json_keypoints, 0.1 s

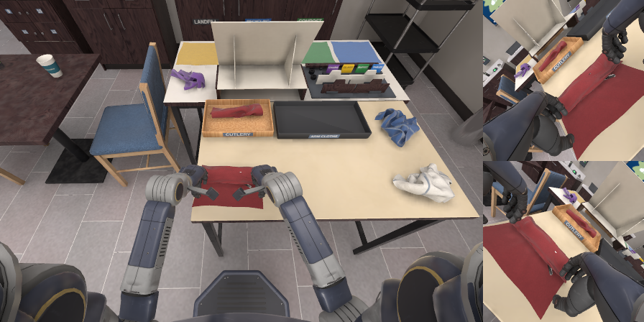R 426 -58 58, -1 0 -100, 98 22 -1, 37, tips 15 21 124, 21 73 125, 4 73 125, -12 74 122, -28 75 109. L 426 139 59, 0 0 -100, -98 19 0, 37, tips 15 -21 124, 21 -73 126, 4 -73 126, -13 -74 121, -28 -75 110. Base. Head 0 56. Camera 103 0 706, 56 0 -83, 0 -100 0
{"right": {"points": [426.4, -58.1, 178.3, 397.8, -64.4, 58.4, 453.5, -51.8, 58.1], "thumb": [14.6, 21.0, 124.2], "index": [21.2, 73.1, 125.0], "middle": [4.0, 73.2, 125.1], "ring": [-12.3, 73.6, 121.5], "little": [-28.0, 75.3, 109.1]}, "left": {"points": [425.7, 139.9, 179.0, 397.5, 144.9, 59.0, 453.8, 134.0, 59.0], "thumb": [14.6, -20.9, 124.1], "index": [21.1, -73.0, 125.6], "middle": [3.7, -73.4, 125.5], "ring": [-12.7, -73.5, 121.5], "little": [-27.8, -75.3, 109.6]}, "base": [0.0, 0.0, 0.000], "head": [0.000, 0.979]}

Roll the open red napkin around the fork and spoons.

{"right": {"points": [418.6, -54.0, 167.8, 389.7, -60.2, 48.0, 445.3, -47.7, 47.5], "thumb": [14.8, 21.5, 124.3], "index": [21.2, 73.1, 124.9], "middle": [4.1, 72.6, 125.1], "ring": [-12.3, 73.7, 121.5], "little": [-27.9, 74.7, 109.1]}, "left": {"points": [422.6, 139.0, 167.5, 393.4, 144.2, 47.8, 449.4, 132.9, 47.2], "thumb": [14.8, -21.5, 124.1], "index": [21.1, -72.2, 125.6], "ring": [-12.7, -73.6, 121.4], "little": [-27.8, -74.6, 109.6]}}
